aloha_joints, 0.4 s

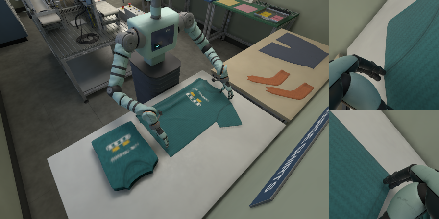R joints 18 41 -16 90 49 -66 39, 513 -347 34, 2 0 -100, 100 0 2, 81, tips 12 -8 104, 18 86 105, 3 87 105. L joints 22 38 -26 95 41 -72 54, 514 265 34, 2 0 -100, -100 0 -2, 75, tips 13 4 105, 18 -83 106, 3 -83 106. Torso joints 315. Base. Camera 884 -634 928, -48 39 -78, 63 78 0
[0.381, 0.655, -0.455, 1.652, 0.717, -1.254, 0.948, 0.93, 0.013, 0.004, 0.105, 0.018, -0.083, 0.106, 0.003, -0.083, 0.106, 0.307, 0.724, -0.286, 1.577, 0.847, -1.150, 0.685, 1.00, 0.012, -0.008, 0.104, 0.018, 0.086, 0.105, 0.003, 0.087, 0.105, 0.315, 0.000, 0.000, 0.000]

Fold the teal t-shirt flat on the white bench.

[0.378, 0.640, -0.466, 1.619, 0.688, -1.217, 0.936, 0.92, 0.013, 0.004, 0.105, 0.018, -0.083, 0.106, 0.003, -0.083, 0.106, 0.297, 0.713, -0.294, 1.554, 0.825, -1.113, 0.669, 1.00, 0.013, -0.008, 0.104, 0.018, 0.087, 0.105, 0.003, 0.087, 0.105, 0.315, 0.000, 0.000, 0.000]
